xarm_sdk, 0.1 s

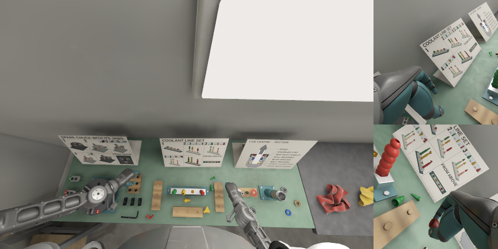R 125 -279 905, 7 -24 -97, 95 32 -1, 9, tips 15 29 124, 15 63 125, 7 44 68, -10 41 60. L 187 293 1025, -11 -18 -98, -88 47 1, 18, tips 15 -23 124, 15 -70 126, 6 -43 74, -10 -41 66. Base. Head 0 69. Camera 216 0 1817, 36 0 -93, 0 -100 0
right.set_servo_cartesian([125.2, -278.6, 904.6, -179.5, 14.3, 108.9])
right.set_gripper_position(82)
right.move_thumb(14.8, 29.2, 124.2)
right.move_index(15.2, 62.9, 125.0)
right.move_middle(6.9, 44.0, 67.7)
right.move_ring(-9.9, 40.6, 59.5)
left.set_servo_cartesian([187.0, 293.0, 1024.8, 179.4, -11.8, -118.0])
left.set_gripper_position(163)
left.move_thumb(14.7, -23.4, 124.4)
left.move_index(15.0, -70.3, 125.6)
left.move_middle(6.2, -43.2, 73.9)
left.move_ring(-9.9, -40.6, 65.9)
base.move(0.0, 0.0, 0.0)
head.move(-0.1, 68.7)

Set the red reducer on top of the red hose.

right.set_servo_cartesian([121.4, -260.4, 926.4, -179.1, 25.4, 114.3])
right.set_gripper_position(0)
right.move_thumb(16.1, 46.5, 119.1)
right.move_index(17.9, 47.0, 119.8)
right.move_middle(6.8, 43.9, 66.0)
right.move_ring(-9.9, 41.1, 57.8)
left.set_servo_cartesian([186.8, 293.2, 1024.7, 179.4, -11.8, -118.0])
left.set_gripper_position(164)
left.move_thumb(14.8, -23.5, 124.4)
left.move_index(14.8, -70.0, 125.5)
left.move_middle(6.6, -43.4, 74.4)
left.move_ring(-9.8, -40.6, 66.0)
base.move(0.0, -0.1, 0.0)
head.move(-0.2, 68.6)
